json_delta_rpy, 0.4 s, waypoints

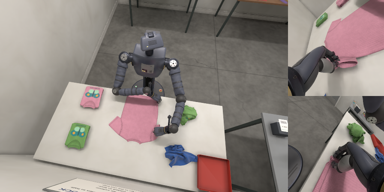R 315 137 15, 0 1 -100, -1 100 1, 15, tips 16 33 123, 21 62 125, 4 65 125, -12 62 122, -28 64 109. L 649 188 70, -1 0 -100, -18 98 0, 0, tips 15 -51 119, 24 -57 126, 4 -56 125, -12 -50 122, -28 -52 109. Base. Camera 881 98 1298, -41 -7 -91, -18 98 1

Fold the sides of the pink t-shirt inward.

{"right": {"position": {"x": -0.2, "y": -1.4, "z": -0.7}, "rotation": {"roll": 0.1, "pitch": 0.0, "yaw": 0.0}, "grip": 0.07, "thumb": {"thumb_x": 0.0, "thumb_y": 6.0, "thumb_z": -1.6}, "index": {"index_x": 0.0, "index_y": -4.1, "index_z": -0.9}, "middle": {"middle_x": 0.0, "middle_y": -3.3, "middle_z": -0.1}, "ring": {"ring_x": 0.0, "ring_y": -2.7, "ring_z": 0.0}, "little": {"little_x": 0.0, "little_y": -2.7, "little_z": 0.0}}, "left": {"thumb": {"thumb_x": 6.2, "thumb_y": -26.7, "thumb_z": -17.4}, "index": {"index_x": -4.9, "index_y": 25.1, "index_z": -12.2}, "middle": {"middle_x": 0.8, "middle_y": 11.2, "middle_z": -5.3}, "ring": {"ring_x": 0.0, "ring_y": 0.1, "ring_z": 0.0}, "little": {"little_x": 0.1, "little_y": 0.0, "little_z": 0.0}}}
